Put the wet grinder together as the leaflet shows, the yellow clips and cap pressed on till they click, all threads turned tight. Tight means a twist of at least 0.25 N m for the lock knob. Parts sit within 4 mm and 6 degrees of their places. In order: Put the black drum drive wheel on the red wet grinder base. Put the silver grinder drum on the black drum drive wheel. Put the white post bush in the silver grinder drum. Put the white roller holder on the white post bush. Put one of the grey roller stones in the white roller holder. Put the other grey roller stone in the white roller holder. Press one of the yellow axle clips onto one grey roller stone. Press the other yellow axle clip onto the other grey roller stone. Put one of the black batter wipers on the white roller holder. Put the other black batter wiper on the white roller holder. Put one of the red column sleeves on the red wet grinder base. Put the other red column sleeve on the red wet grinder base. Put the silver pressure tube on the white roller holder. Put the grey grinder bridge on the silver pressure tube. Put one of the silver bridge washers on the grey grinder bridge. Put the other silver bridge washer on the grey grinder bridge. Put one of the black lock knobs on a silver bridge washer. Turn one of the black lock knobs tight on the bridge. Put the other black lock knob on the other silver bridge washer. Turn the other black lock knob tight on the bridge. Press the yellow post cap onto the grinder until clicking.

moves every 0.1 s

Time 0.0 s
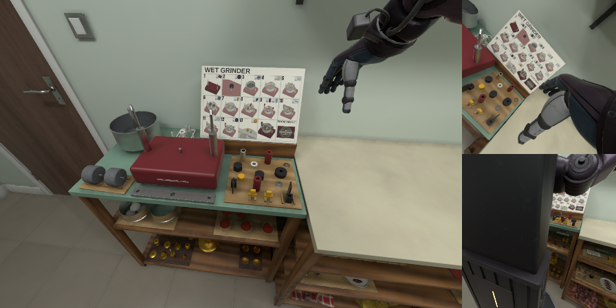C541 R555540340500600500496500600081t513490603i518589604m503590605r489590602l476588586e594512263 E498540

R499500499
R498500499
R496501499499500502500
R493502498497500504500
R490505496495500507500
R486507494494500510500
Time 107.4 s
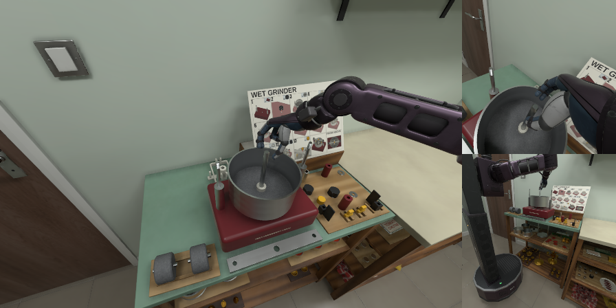C541 R524574339470593480446501584041t513512604i520566605m506567605r491534555l481533548e597540282 E498540

R499484499l501500501
R499492499l501500501
R499497499
Rl500500501
hold
hold
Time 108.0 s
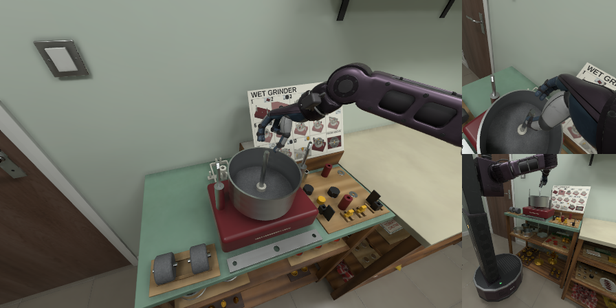C541 R524569339470593480446501584041t513512604i520566605m506567605r491534556l482533550e597539282 E498540

B499502500
B498509500
B495518500
B493528500
B490537500
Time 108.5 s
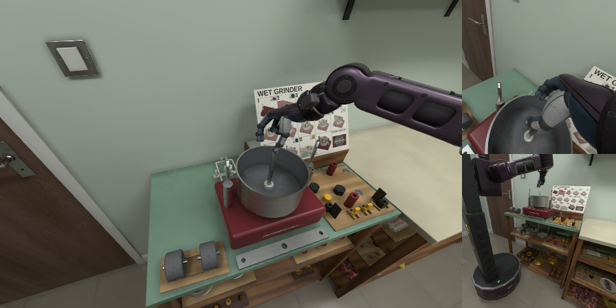C541 R523569339470593480446501584041t513512604i520566605m506567605r491534556l482533550e598539282 E498540

B488545500
B486552500
B485557501
B484563501
B483565500
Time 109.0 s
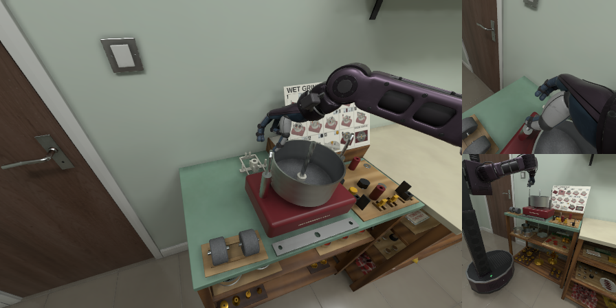C541 R524569339470593480446501584041t513512604i520566605m506567605r491534556l482533550e596539282 E498540

B483567500
B483566500
B483565501
R500500500 B483562501
B484559500
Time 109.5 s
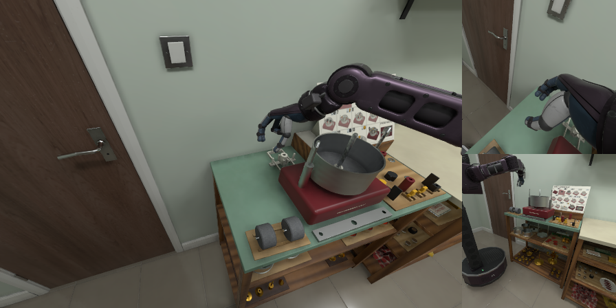C541 R524569339470593480446501584041t513512604i520566605m506567605r491534556l482533550e600539283 E498540

B486553500
B488546500
B490537500
B492529500
B495520500
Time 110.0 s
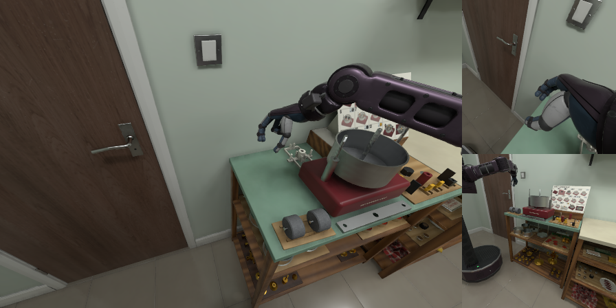C541 R524569339470593480446501584041t513512604i520566605m506567605r491534556l482533550e599539282 E498540

B498510500
B503505500
B513509500
B525517500
B536525500
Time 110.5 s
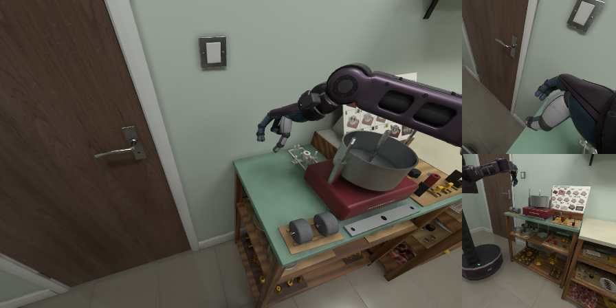C540 R523569339469593480446500584041t513512604i520566605m506567605r491534556l482533550e597539281 E498540

B544530500
B548533500
B548533500
B543530499
B535524499
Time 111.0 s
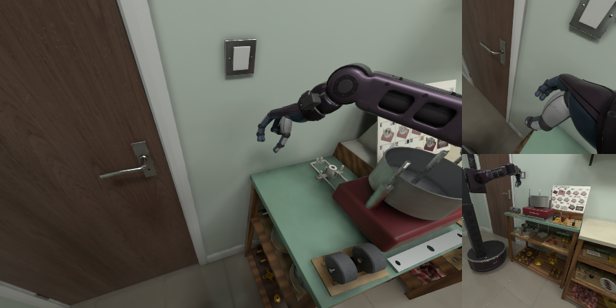C541 R524570339470593479446501584041t513512604i520566605m506567605r491534556l482533550e599539279 E498540

B525517500
B513509500
hold
hold
hold
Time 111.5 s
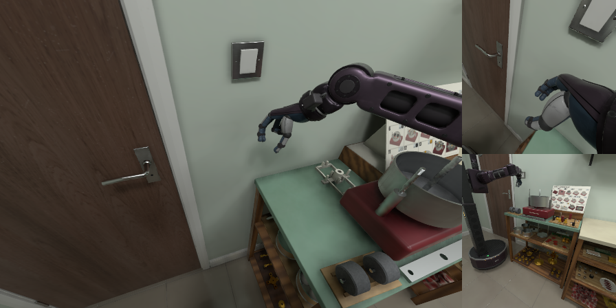C540 R524569339470593480446501584041t513512604i520566605m506567605r491534556l482533550e597539282 E498540

hold
hold
hold
hold
hold
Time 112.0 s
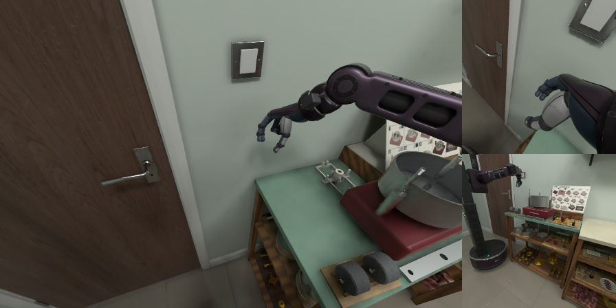C541 R524569339470593480446501584041t513512604i520566605m506567605r491534556l482533550e597539282 E498540

E488502
E463506
E429512
E397518
E377522
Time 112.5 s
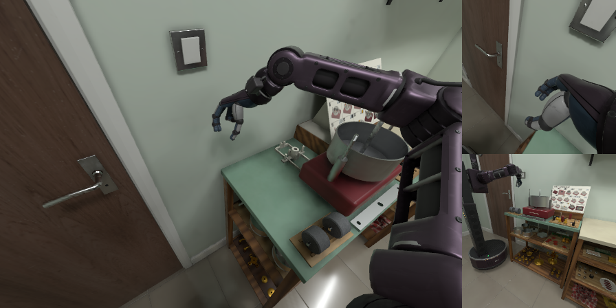C544 R489568341478593471423501564041t513512604i520566605m506567605r491534556l482533550e575538309 E480543

E374522
E388520
E417514
hold
hold
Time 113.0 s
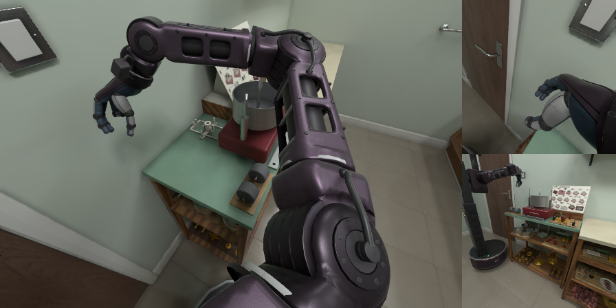C549 R436566324493593464402501520041t513512604i520566605m506567605r491534556l482533550e528536336 E452548

hold
hold
hold
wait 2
R502497504500502500500t500498500i500501500m500501500
R505497512500505500500
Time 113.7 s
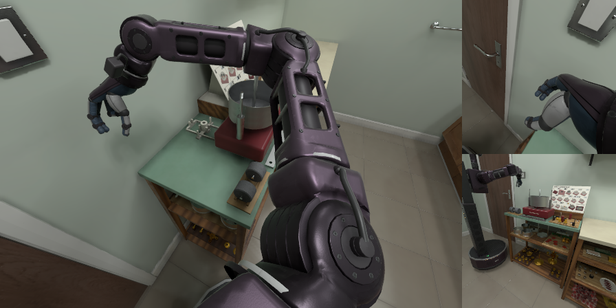C549 R436566324493593464402501521042t513512604i520567605m506567605r491534556l482533550e527536336 E451548

R510504524501510501500
R514513535502515501500
R518522545502521502500
R520529552502526502500
R522532554502530502500e525512497
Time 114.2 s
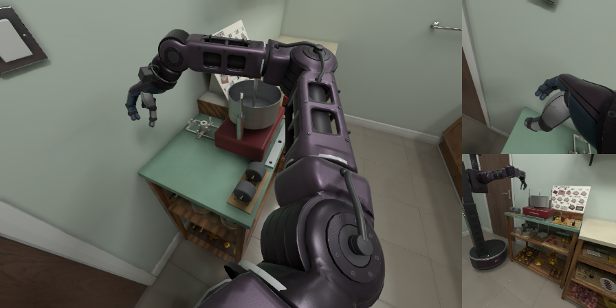C549 R443575346480594471415498552044t513511604i520567605m506567605r491534556l482533550e537541336 E451548

R522533553503532502500
R520532551503533502500
R519533550503534502500
R519532549503534503500
R519533549503534503500
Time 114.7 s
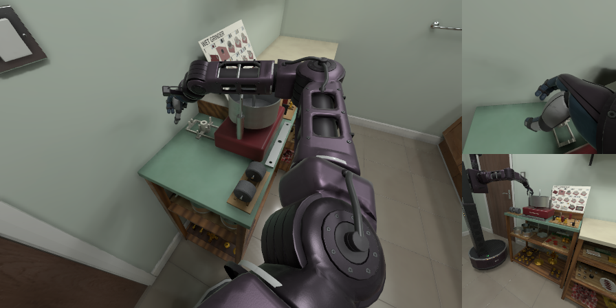C549 R453592373465593491457493590044t513511604i520567605m506567605r491534556l482533550e544547335 E451548

R519533549503534502500
R518534549504534502500e484511505
R518535550504533502500e477510506
R518536551503532502500
R517535548503529502500
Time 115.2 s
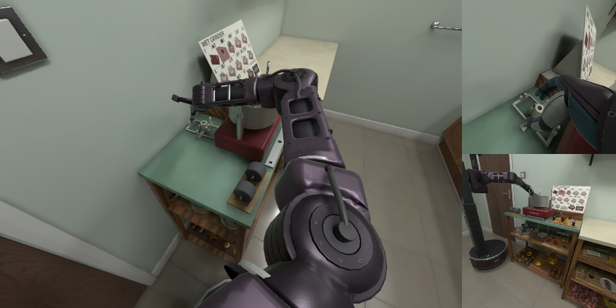C549 R463610399463592516513488599044t513511604i520567605m506567605r491534556l482533550e535553337 E451548

R515535543503525502500
R512531535503519501500
R509526525502514501500
R505520514501509501500
R502515506501505500500
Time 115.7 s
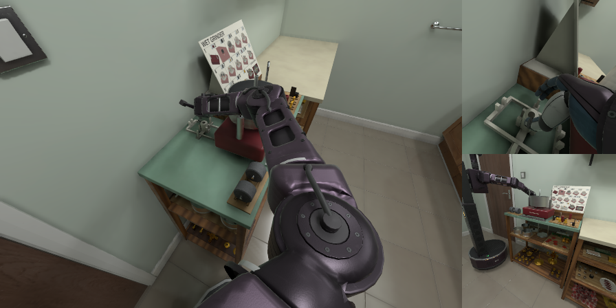C549 R468624414467591527538487592044t513511604i520567605m506567605r491534556l482533550e522562338 E451548

R500508501501503500500
hold
hold
R500499498
hold
R500501498
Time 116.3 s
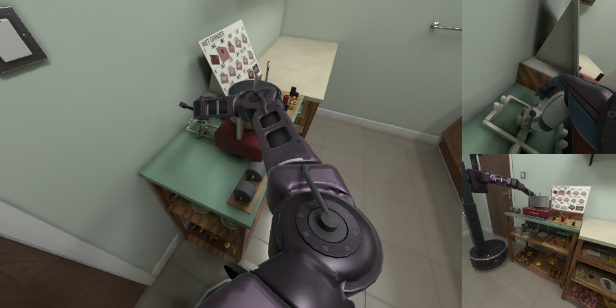C549 R469626414468590528540486591044t513511604i520567605m506567605r491534556l482533550e520564338 E451548

R500505499500499500500
R500510499
R501515498
R500515498
R500511499
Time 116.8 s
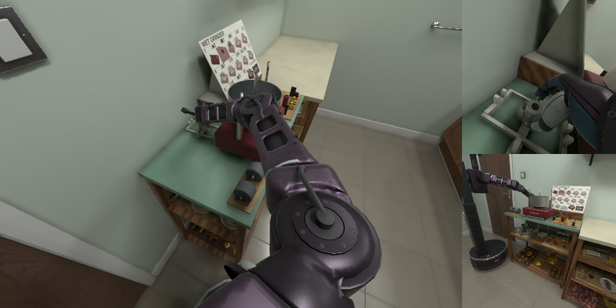C549 R469632414468590528539486591044t513511604i520567605m506567605r491534556l482533550e518567337 E451548

R500506499e494502500
R501502498
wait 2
R500499499
hold
Rt500506500i500495500m500494500
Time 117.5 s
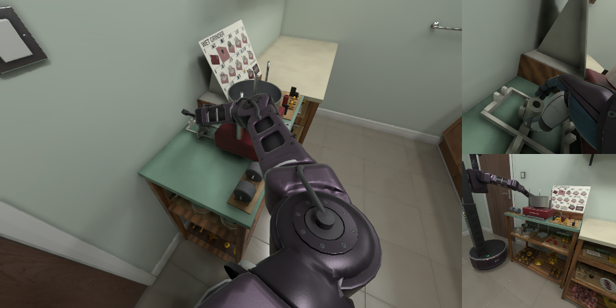C549 R469633414468590528539486591044t513511604i520567605m506567605r491534556l482533550e517568337 E451548

Rt500512500i500489500m500488500
Rt500512500i500489500m500488500
Rt500510500i500490500m499495500
Rt500499500i500501500
Rt500505498i500499499m500497498r500500499
Rt501511497i499496499m500494498r500500497l501500498
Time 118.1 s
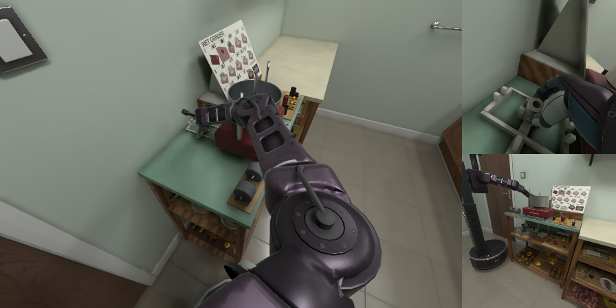C549 R469633414468590528539486591028t513518605i520559605m505558605r491534555l482533550e517568337 E451548

Rt501515496i499494498m500493497
R500497499i499494499
R500491499t501514497i499493499m500492498r500500498l500500498
R500482499r500500498
R501468498i499493498r500500498l500500498
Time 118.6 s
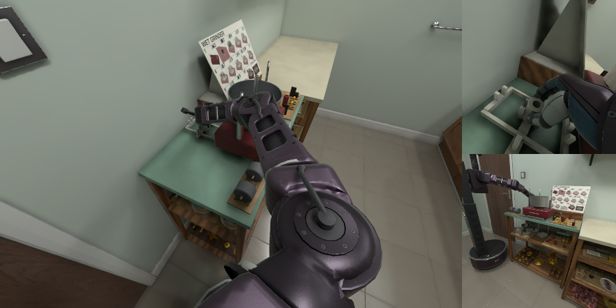C549 R469630414468590528539486591025t513520604i520558605m505557605r492534552l482533547e518566337 E451548

R500455498
R500442499t501515496i499491498r500500498l501501498
R500435499
R500430498e513467499
R500429498r500501498l500500498
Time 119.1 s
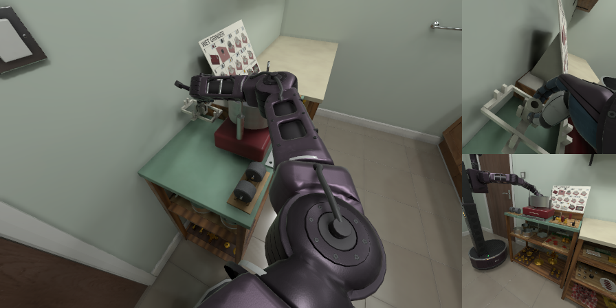C549 R469602414467590528539486591023t512520604i520557605m505555605r492534549l482534544e526553338 E451548

R501430498
R501431499
R500434499
R499440498e493476497
R499450498r500501499l500501500e493478496
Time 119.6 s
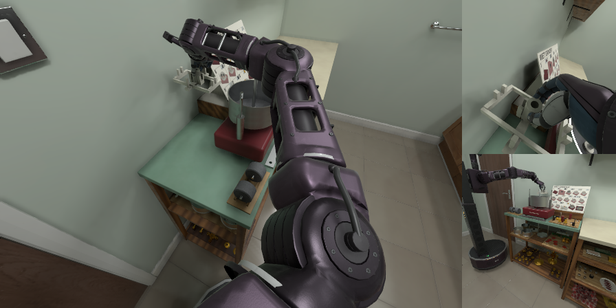C549 R469569414467590528539486591023t512520604i520557606m505555605r492535548l482534543e527540337 E451548

R500459498
R501471499
R500481499
R500490498
R500495498
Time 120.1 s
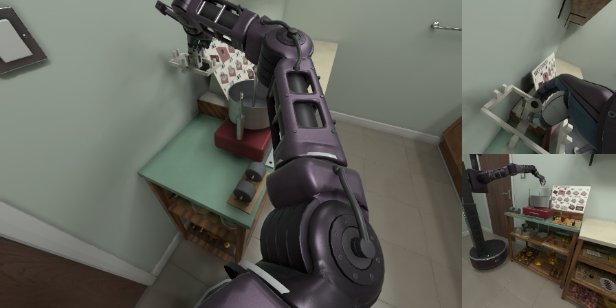C549 R469556414468590528539486591023t512520604i520557606m505555605r492535547l482535543e524535336 E451548

hold
hold
hold
B497497500
B489489500
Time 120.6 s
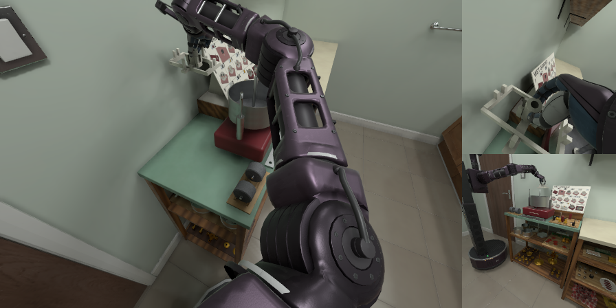C549 R469556414468591528539486591023t512520604i520557606m505555605r492535547l482535543e525534336 E451548

B479477500
B470467500
Rt503515496i499491497r499501500 B464461500
B462460500
B465464500
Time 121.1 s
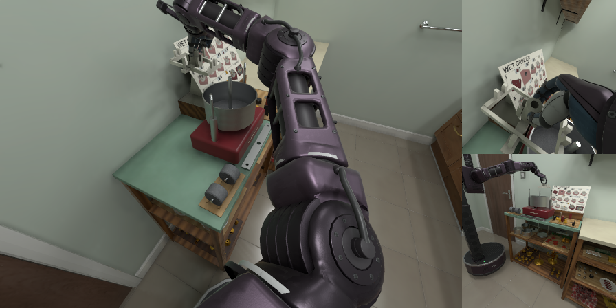C549 R469556414467590528539486591023t513520604i520557605m505555605r491536547l482535543e521535335 E451548

B472471500
B482481500
B493491500
B499494500
B501489500
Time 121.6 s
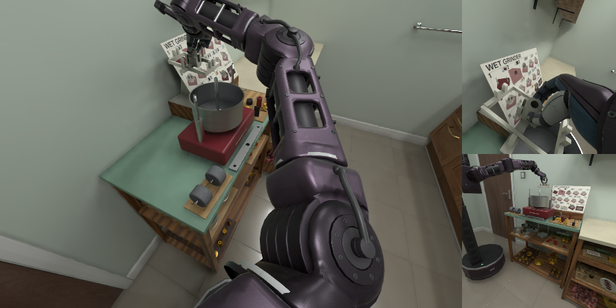C549 R469555414468590528539486591023t513520604i520557605m505555605r491536547l482535543e524534336 E451548

B500480501
B499471500
B498463500
B498457500
B498452500
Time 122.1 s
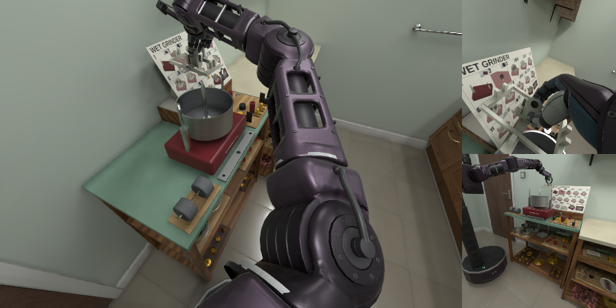C549 R469556415468590528539486591023t514520604i520557605m505555605r491536547l482535543e523535334 E451548

B498448500
B498445500
B498442500
B498442500
Rt501515497 B498443500
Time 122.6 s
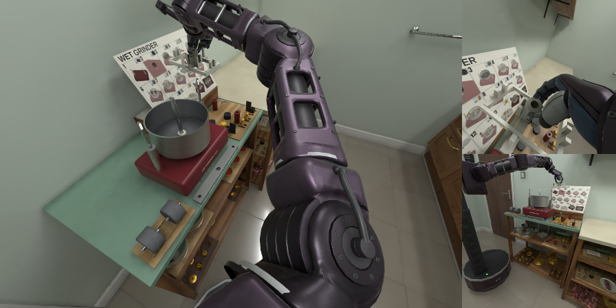C549 R469556414467590528539486591023t514520604i520557605m505555605r491536547l482535543e522535333 E451548

B498444500
B498447500
B498451500
B499456501
B499462500
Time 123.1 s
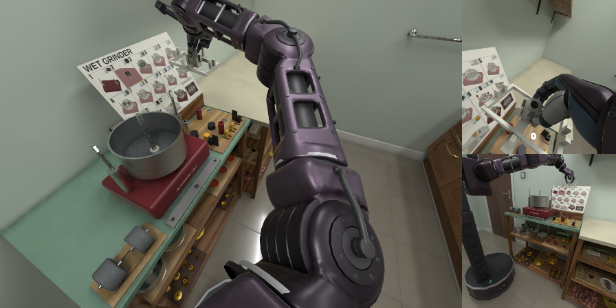C549 R469556414467590528539486591023t513520605i520557605m505555605r491536547l482535543e522534334 E451548

B499469500
B499478500
B499486500
B500494500
hold
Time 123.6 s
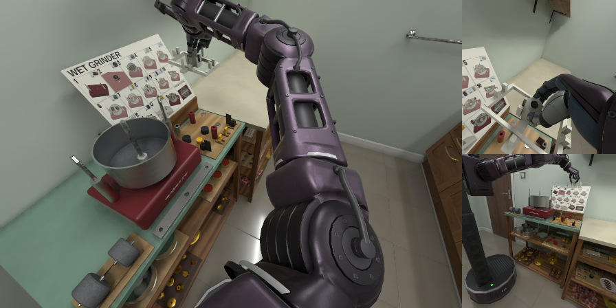C549 R468556414467590528539486591023t513520605i520557605m505555605r491536547l482535543e524534335 E451548

hold
hold
hold
Rt501516496m500495499
hold
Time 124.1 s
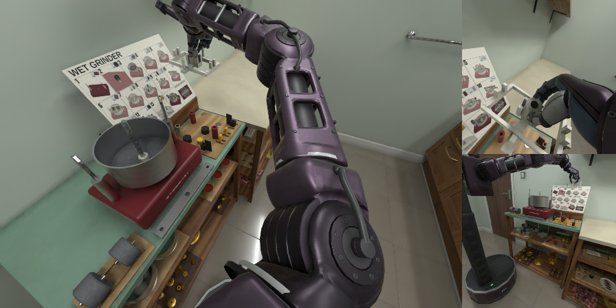C549 R469556414467590528539486591023t513520605i520557605m506555605r491536547l482535543e524535336 E451548

hold
R499494495500498500500
R497490491500495500500
R493488483500492500500
R488489474500488500500
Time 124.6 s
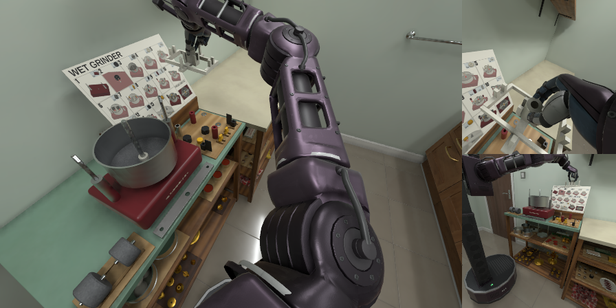C549 R467553410465590525532486594023t513520605i520557605m506555606r491536547l482535543e526534335 E451548

R483491464500482500500
R480494458500477500500
R478497456500473500500
R477498455500471500500e518503498
R477499456500470500500e514502498
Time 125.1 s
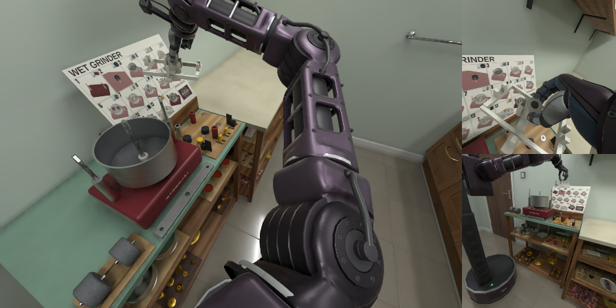C549 R456551389458591509490486598023t513520605i520557605m506555606r491536547l482535543e535535335 E451548

R478499458499470500500
R479500459499470500500
R479501460499471500500
R478501459500470500500
R477502458500470501500
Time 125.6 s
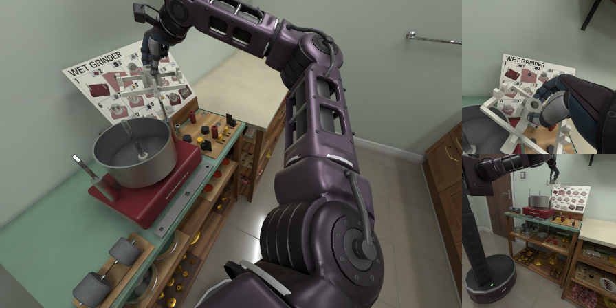C549 R445552369460591487443486581023t513520605i520557605m506555606r491536547l482535543e537537335 E451548

R476502457499471501500
R476504456499472500500e488500502
R477505457500474500500
R478506460500477500500
R482509467499482500500
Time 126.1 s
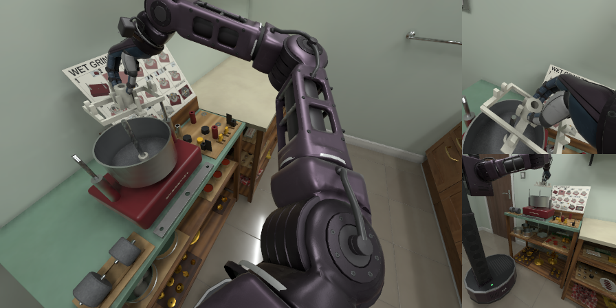C549 R434554348470591471413486548023t513520605i520557605m506555606r491536547l482535543e531538336 E451548

R486511475499487500500t503515496i498491498
R493511485500492501500
R497510492
R500506496500499500500
R500502498
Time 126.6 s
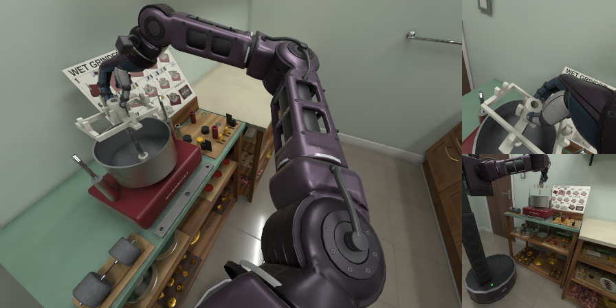C549 R431559343472591468409486540023t514520605i519558605m506555606r491536547l482535543e529540337 E451548

hold
hold
hold
R499499498501498499500
R498499498501497498500t500515495
R497500499502495497500
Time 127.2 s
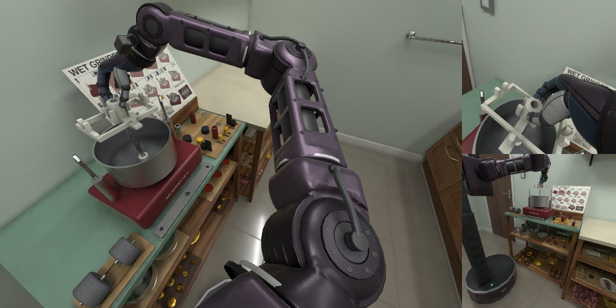C549 R431559342474591468408487537023t514520605i519558605m506555606r491536547l482535543e527540337 E451548

R497500499503494496500
R497499499504494496500
R498499498503496496500
R499499498
R500499498501499499500
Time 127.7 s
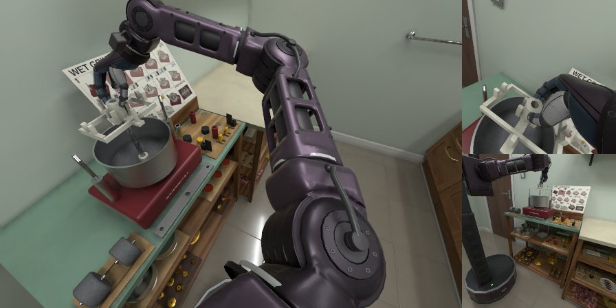C549 R430560343483594470405492530023t513520604i519557605m506555606r491536547l482535543e523539337 E451548

hold
hold
R500500498500502501500
R500501498501504502500
R501503498
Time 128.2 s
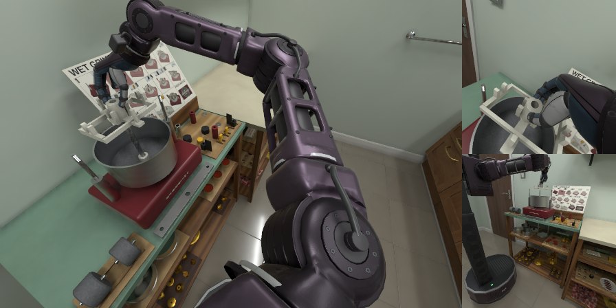C549 R430560343481594471406490531023t513520604i519557605m506555606r491536547l482535543e524539337 E451548

R501504498
R500507499
R499509499e502500500
R500514499
R500517498
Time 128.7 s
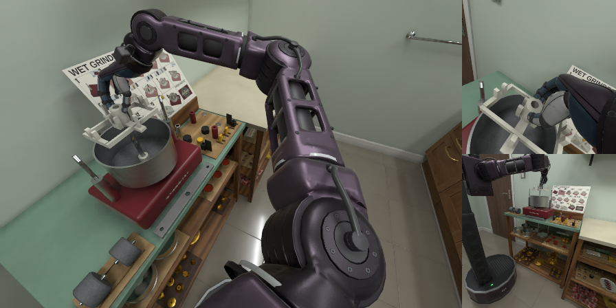C549 R430565343480594472406490532023t513520604i519557605m506555606r491536547l482535543e525540337 E451548

R501524498
R500529498
R500535499
R500539499
R501538499
